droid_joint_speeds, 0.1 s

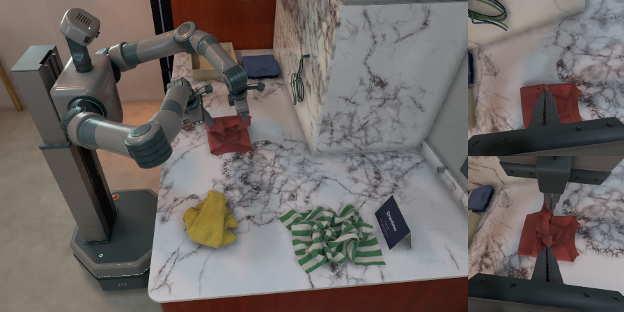R joints 116 47 -102 134 -96 58 -87, 526 -99 120, 39 39 -83, 7 -92 -40, 2. L joints 113 -12 -108 60 103 -98 -111, 665 -86 122, 17 35 -92, 8 -94 -34, 2. Torso joints 599. Base. Camera 538 -1262 959, 5 75 -66, 100 -7 -1

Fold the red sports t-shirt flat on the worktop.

[-0.23, 0.28, -0.03, 0.14, -0.27, -0.25, 0.01, 1.00, -0.08, -0.16, -0.11, -0.04, -0.13, 0.02, 0.01, 1.00, -0.002, 0.000, 0.000, 0.00]
